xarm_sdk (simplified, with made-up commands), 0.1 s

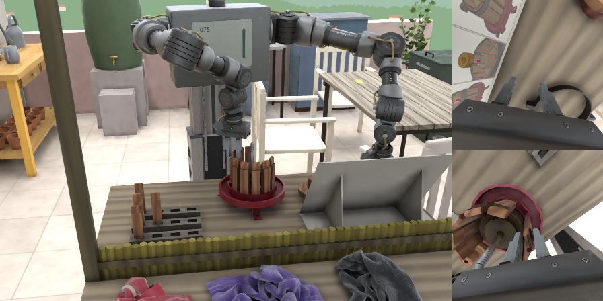R 322 -12 175, -1 0 -100, -60 -80 0, 24. L 455 480 50, 0 0 -100, -99 -12 0, 48. Base. Camera 1662 -349 802, -89 21 -41, 23 97 -2
right.set_servo_cartesian([321.6, -11.6, 174.5, 179.8, 0.7, -36.7])
right.set_gripper_position(184)
left.set_servo_cartesian([454.8, 479.7, 50.2, -179.8, -0.1, -83.3])
left.set_gripper_position(372)
base.move(0.0, 0.0, 0.0)

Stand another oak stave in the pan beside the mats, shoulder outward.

right.set_servo_cartesian([321.7, -11.4, 182.4, 179.9, 0.6, -36.6])
